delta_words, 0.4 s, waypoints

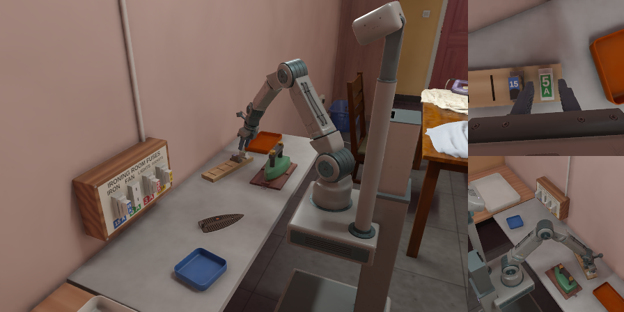R 32 732 1634, -26 94 23, 66 0 75, 38. Base. Camera 816, -1 43 90, 100 2 0

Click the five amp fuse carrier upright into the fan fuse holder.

R left 1 down 34 near 1 B500500500
